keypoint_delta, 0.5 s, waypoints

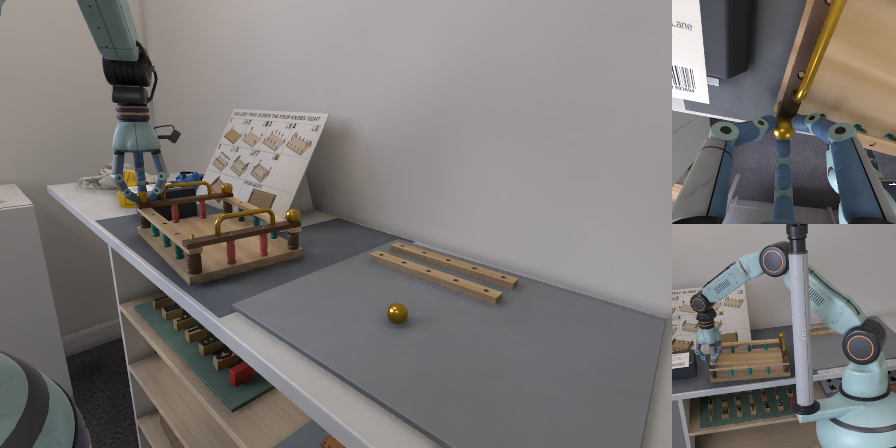R -406 191 798, 0 100 0, 46 0 -89, 21, tips 0 -18 146, 16 10 146, -17 9 146. Base. Camera 284, 1 30 96, 100 -3 0

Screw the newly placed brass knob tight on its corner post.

R499491500479500486526500514t500496501i503501500m498501500 B500500500
